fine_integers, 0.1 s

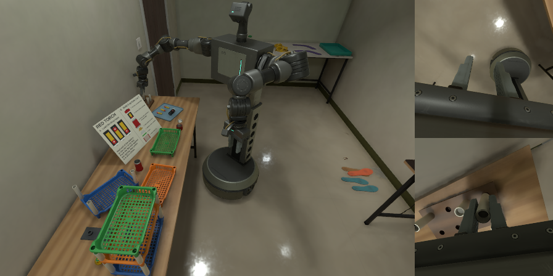R 394 -753 99, 11 -18 -98, -87 -49 0, 18. L 577 412 336, 0 1 -100, -13 -99 -1, 36. Base. Camera 1125 788 943, -54 -54 -65, -71 70 1
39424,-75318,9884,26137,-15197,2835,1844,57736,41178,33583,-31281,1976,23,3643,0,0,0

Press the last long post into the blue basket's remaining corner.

39720,-74550,14161,26717,-14278,2896,9,57696,41220,33592,-31289,1999,10,3643,0,0,4
